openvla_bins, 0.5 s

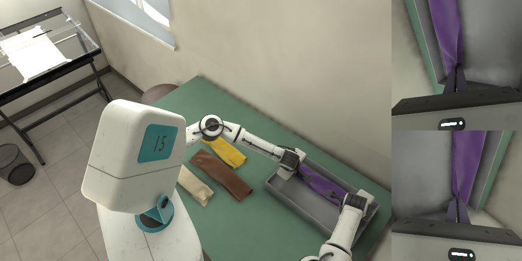R 630 319 980, 52 34 78, 59 -80 -4, 4. L 444 175 1121, 43 28 86, -60 80 4, 4. Base. Camera 1025, -7 -65 -76

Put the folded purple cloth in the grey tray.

126 131 128 128 128 128 7 126 131 128 126 128 128 8 128 128 128
